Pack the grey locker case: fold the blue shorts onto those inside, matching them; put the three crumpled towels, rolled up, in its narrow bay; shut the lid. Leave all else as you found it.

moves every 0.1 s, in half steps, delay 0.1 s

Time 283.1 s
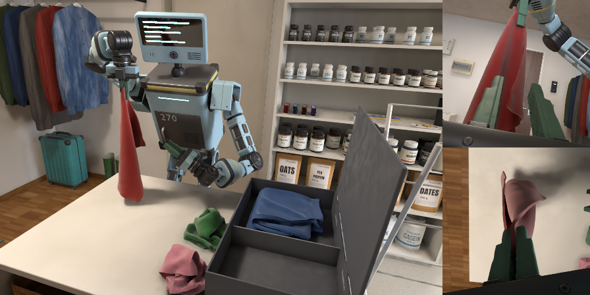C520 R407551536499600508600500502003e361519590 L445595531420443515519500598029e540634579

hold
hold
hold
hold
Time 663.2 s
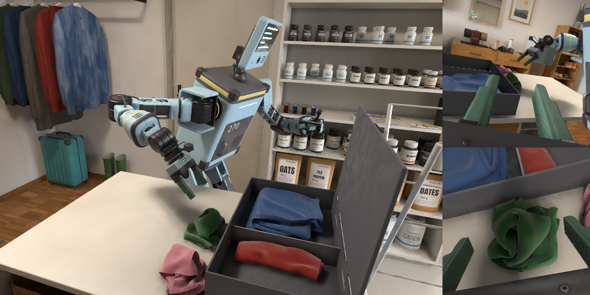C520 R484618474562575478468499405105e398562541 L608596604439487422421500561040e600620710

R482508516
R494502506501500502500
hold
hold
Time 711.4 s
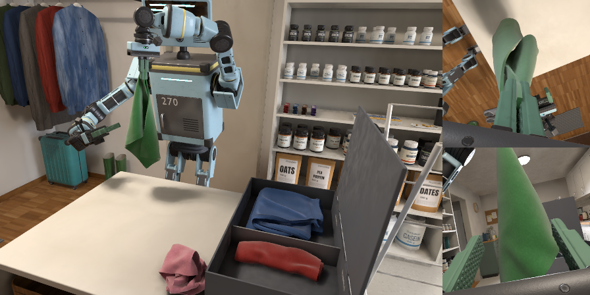C520 R385586549584454470467501406078e328596641 L425533534497600498416496446003e497490566

R494524502493500479500 L501500497490532489500
R498518501493502479500 L502498499491532492500
R508514498493502479500 L500500500494534496500
R515514495493502479503 L500500500497536499500
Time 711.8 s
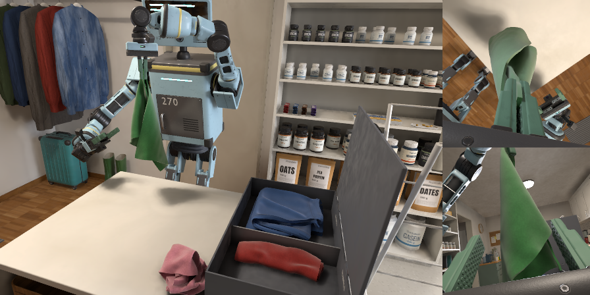C520 R383591550575439473466500406078e335603640 L425533534503600491406500467003e495490566

R520514491491502480500 L500500500500536500500
R522514489494502481500 L500500500501536502500
R515506493496500489500 L500500500500534500500
L500500500500534500500
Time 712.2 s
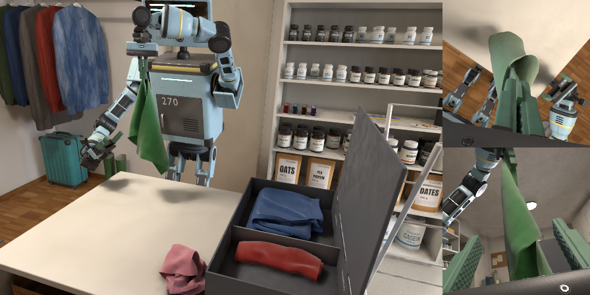C520 R387594548564427475465501406081e344610636 L425533534501599490400500494003e497491565

L498498501500534500500
L498500501500534500500
L500500500500534500500
L502500499498532501500
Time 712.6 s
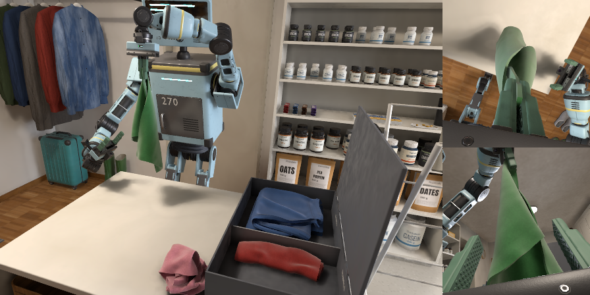C520 R388594548563426476465500406081e345610635 L425533534498600490402500519003e498493563

L500500500498530501500
L501500502500530500500e508502498
L501500502500530500500
L500498500500528500500
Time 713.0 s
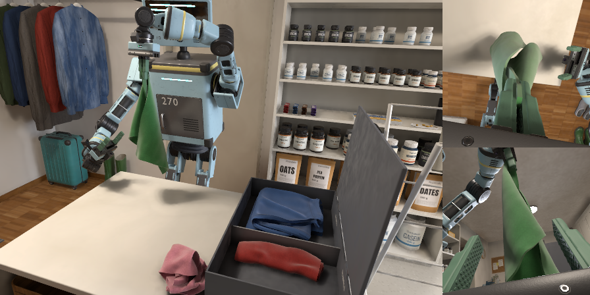C520 R388594548563426476465500406081e345610635 L425533534496599491409500542003e500494562

L500500500500528500500
L500500500500528500500
L500500500500526500500
L502500499500526500500
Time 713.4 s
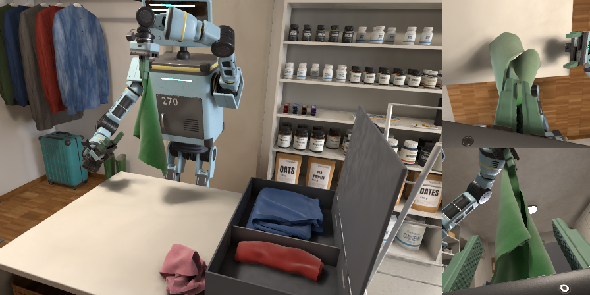C520 R388594548563426476465500406081e345610635 L425533534494599492420500560003e501495560

L502500499500526500500
L502500499500522500500
L500500500500514500500
hold
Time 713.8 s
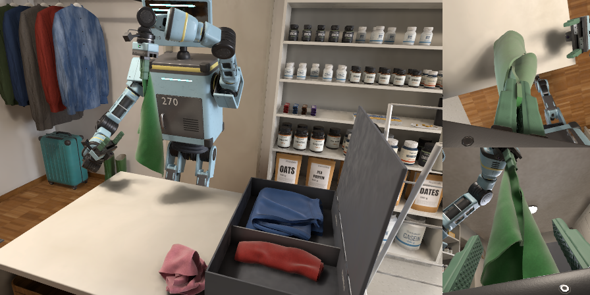C520 R388594548563426476465500406081e345610635 L425533534493600493432500574003e502497559

hold
hold
hold
hold
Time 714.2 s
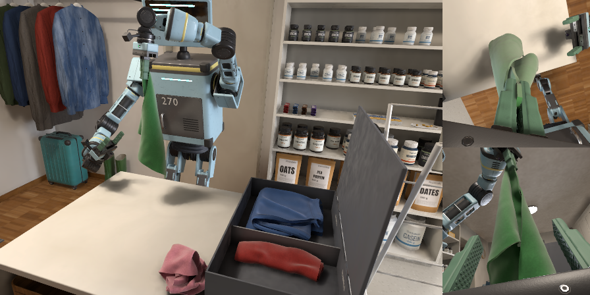C520 R388594548563426476465500406081e345610635 L425533534493600493434500575003e502497559

hold
hold
hold
hold
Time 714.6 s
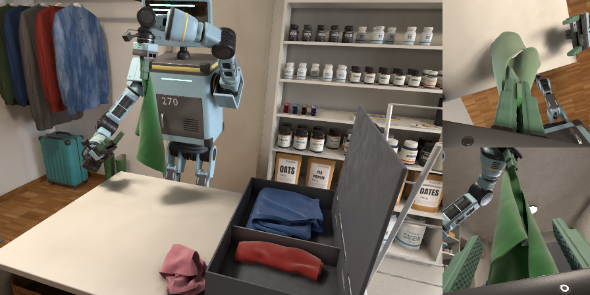C520 R388594548563426476465500406081e345610635 L425533534493600493434500575003e502497559

hold
hold
hold
hold
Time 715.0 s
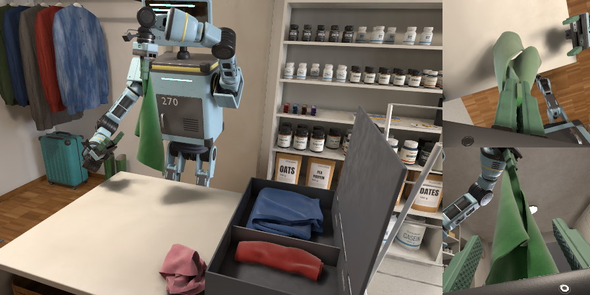C520 R388594548563426476465500406081e345610635 L425533534493600493434500575003e502497559

hold
hold
hold
hold
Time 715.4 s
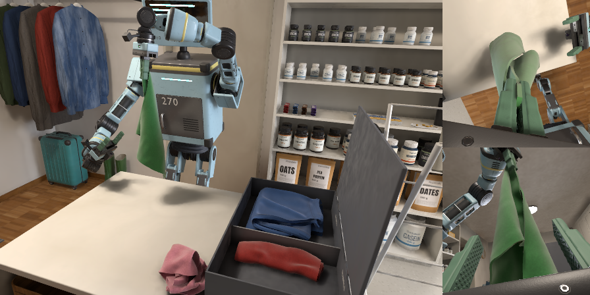C520 R388594548563426476465500406081e345610635 L425533534493600493434500575003e502497559

hold
hold
hold
hold
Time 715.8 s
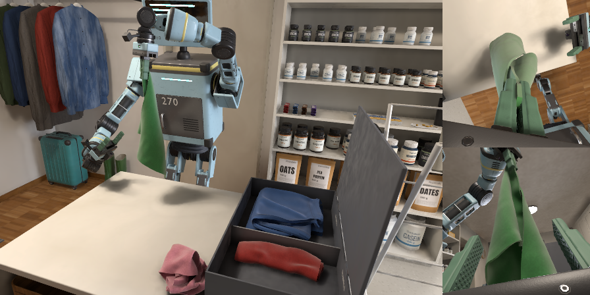C520 R388594548563426476465500406081e345610635 L425533534493600493434500575003e502497559

hold
hold
hold
hold
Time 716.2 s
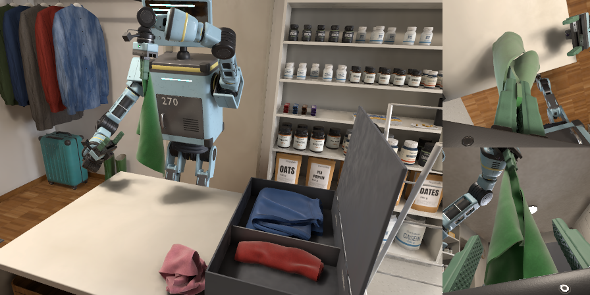C520 R388594548563426476465500406081e345610635 L425533534493600493434500575003e502497559

hold
hold
hold
hold
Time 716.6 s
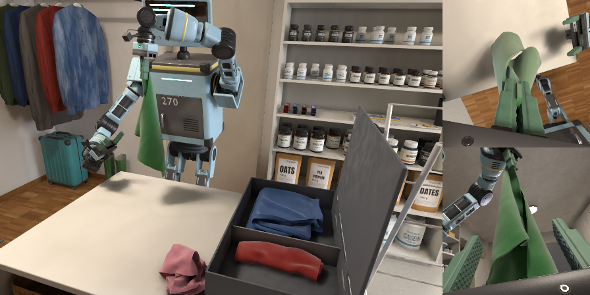C520 R388594548563426476465500406081e345610635 L425533534493600493434500575003e502497559

hold
hold
hold
hold
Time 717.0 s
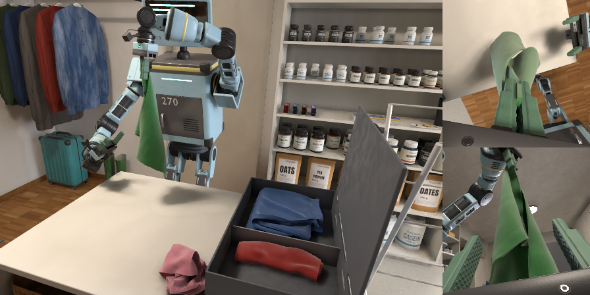C520 R388594548563426476465500406081e345610635 L425533534493600493434500575003e502497559

hold
hold
hold
hold
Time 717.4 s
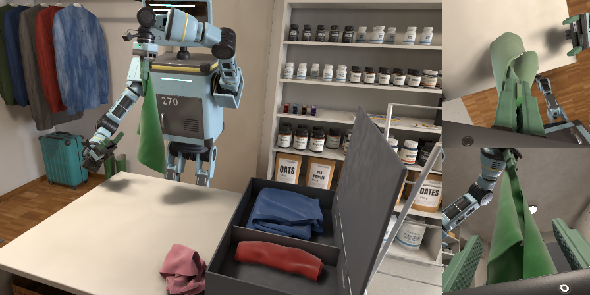C520 R388594548563426476465500406081e345610635 L425533534493600493434500575003e502497559

hold
hold
hold
hold
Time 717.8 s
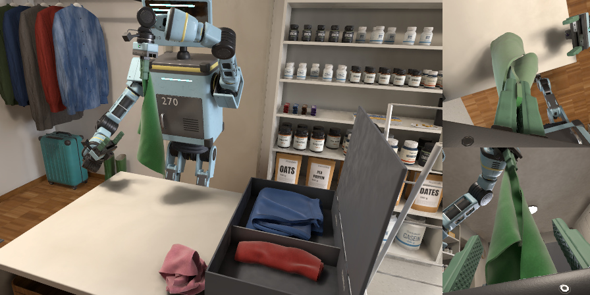C520 R388594548563426476465500406081e345610635 L425533534493600493434500575003e502497559

hold
hold
hold
hold
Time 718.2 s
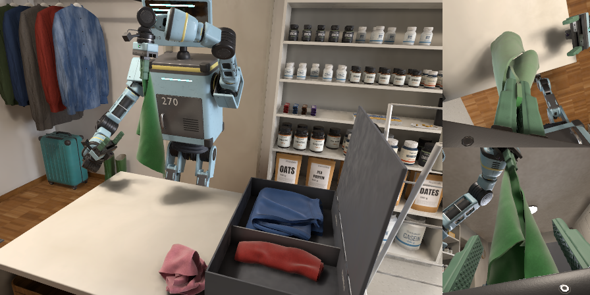C520 R388594548563426476465500406081e345610635 L425533534493600493434500575003e502497559

hold
hold
hold
hold
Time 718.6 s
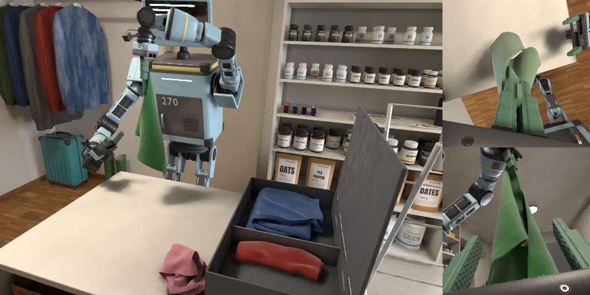C520 R388594548563426476465500406081e345610635 L425533534493600493434500575003e502497559

hold
hold
hold
hold
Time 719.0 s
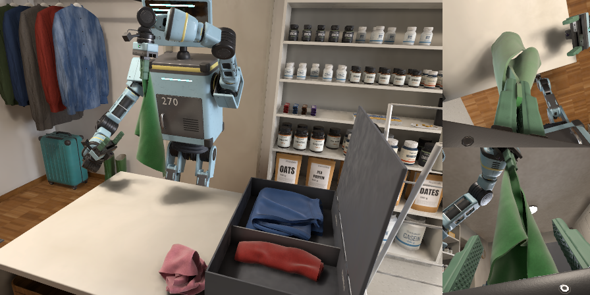C520 R388594548563426476465500406081e345610635 L425533534493600493434500575003e502497559

hold
hold
hold
hold
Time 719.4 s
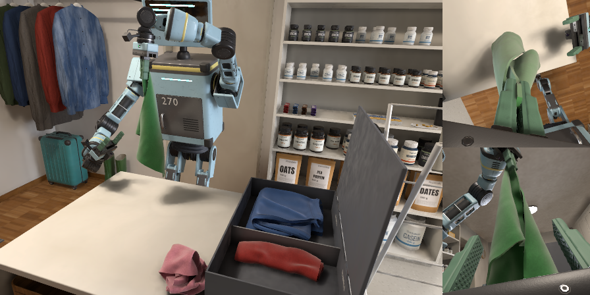C520 R388594548563426476465500406081e345610635 L425533534493600493434500575003e502497559

hold
hold
hold
hold
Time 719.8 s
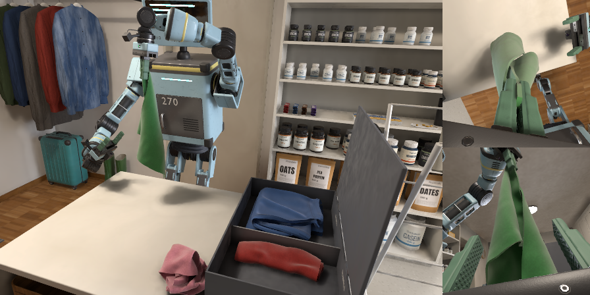C520 R388594548563426476465500406081e345610635 L425533534493600493434500575003e502497559

hold
hold
hold
hold
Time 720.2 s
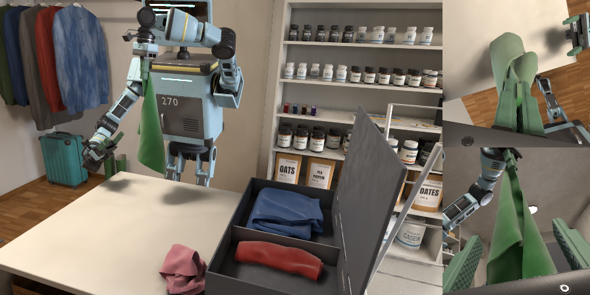C520 R388594548563426476465500406081e345610635 L425533534493600493434500575003e502497559

hold
hold
hold
hold
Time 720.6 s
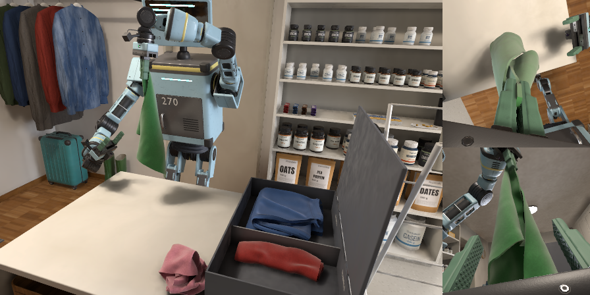C520 R388594548563426476465500406081e345610635 L425533534493600493434500575003e502497559

hold
hold
hold
hold
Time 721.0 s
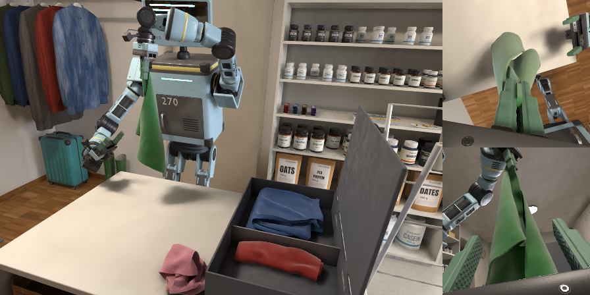C520 R388594548563426476465500406081e345610635 L425533534493600493434500575003e502497559

hold
hold
hold
hold
L500498500498508507500
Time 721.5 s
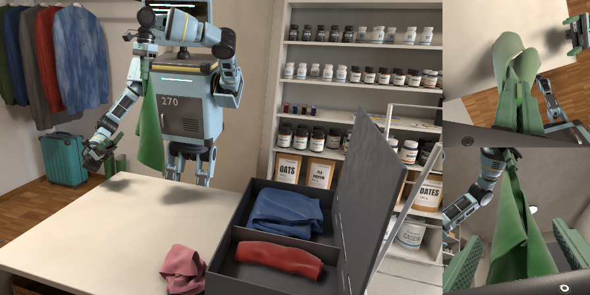C520 R388594548563426476465500406081e345610635 L425533534493600493434500575003e502497559

L500498500496516512500
L504500501494518515500
L504500501492518515500
L502500499493520517500
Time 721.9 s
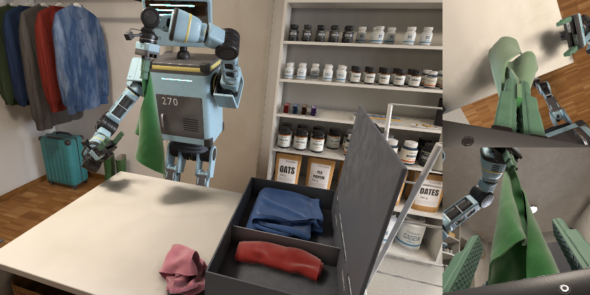C520 R388594548563426476465500406081e345610635 L426533534485598492441498581003e507498558

L500500500495522516500
L500500500495522516500
L500500500493520517500
L502500499493522517500e538514494
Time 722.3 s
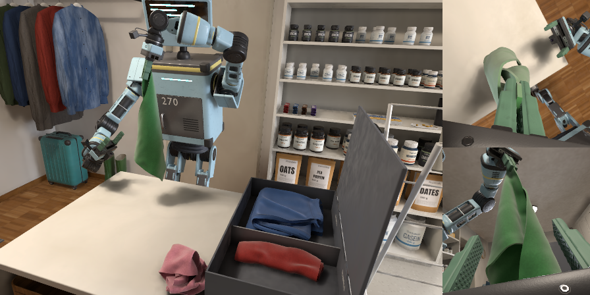C520 R388594548563426476465500406081e345610635 L426533534471595490455495589003e515501555

L502498499492524520500
L502498499492524520500
L502502499494524519500
L502500499492524520500
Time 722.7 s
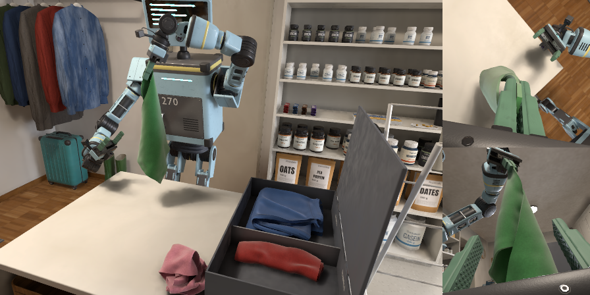C520 R388594548563426476465500406081e345610635 L426533534457590491471496596003e523505553

L502500499492524520500
L502500499492524521500
L502500499492524521500
L502498499497522522500
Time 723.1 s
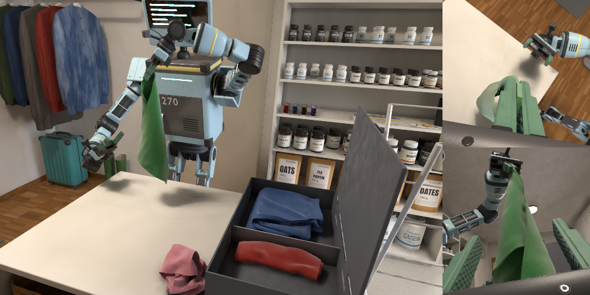C520 R388594548563426476465500406081e345610635 L426533534442581495490498599003e530512551

L502498499502520525500
L502500499504518526500
L502500499504518526500
L502498499504518526500
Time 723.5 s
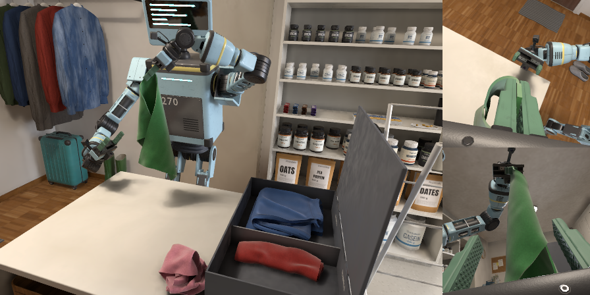C520 R388594548563426476465500406081e345610635 L427533533428570505505498600003e536521549

L502500499504516524500
L502500499503516522500
L502500499503516522500
L501500497503514522500
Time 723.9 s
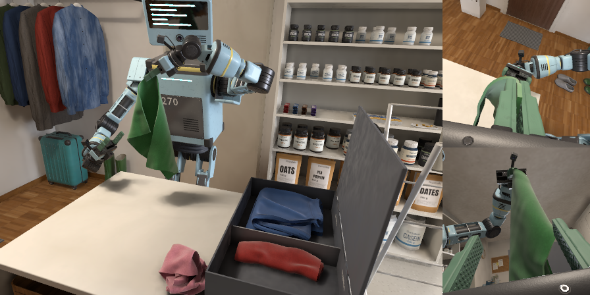C520 R388594548563426476465500406081e345610635 L427533533418555516518497598003e540531547

L501500497502514520500
L501500497502514518500e503530497
L503500497502512518500
L502500499502508512500
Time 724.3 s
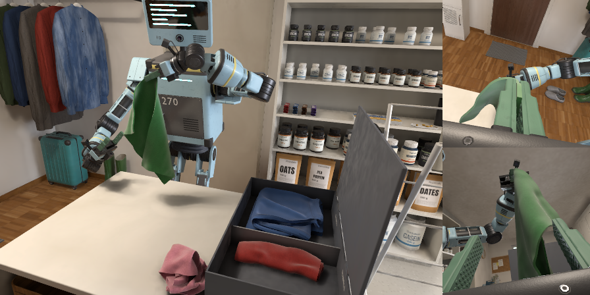C520 R388594548563426476465500406081e345610635 L427533533413542526529499596003e541539546

hold
hold
hold
hold
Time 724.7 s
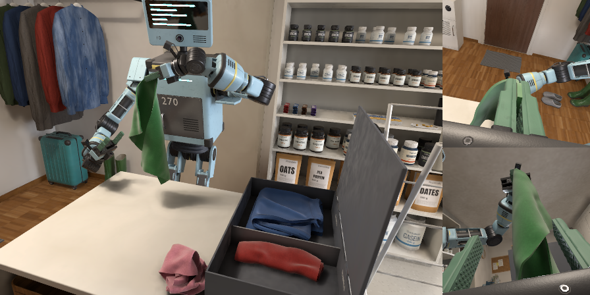C520 R388594548563426476465500406081e345610635 L428533533412537530532500595003e541541546

hold
hold
hold
hold
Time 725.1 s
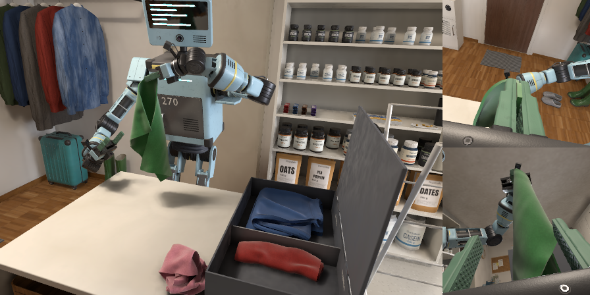C520 R388594548563426476465500406081e345610635 L428533533412537529532500595003e541541546

hold
hold
hold
hold
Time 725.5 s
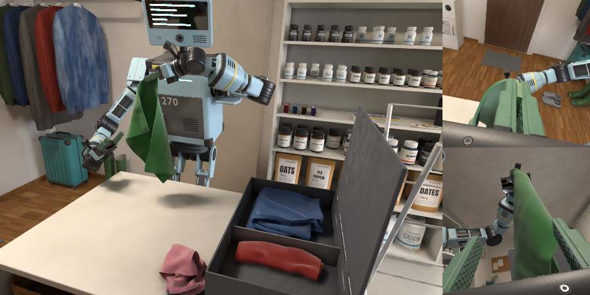C520 R388594548563426476465500406081e345610635 L428533533412537529532500595003e541541546

hold
hold
hold
hold
